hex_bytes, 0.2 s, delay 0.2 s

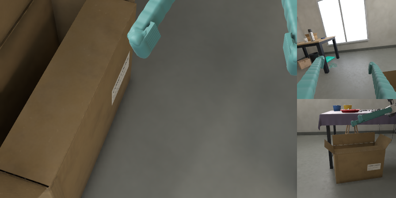R 124 384 317, -22 25 -94, -91 29 29, 190. Camera 1094, 8 85 53, 100 -9 0

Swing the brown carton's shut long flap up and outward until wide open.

7438C77E57B676479A000
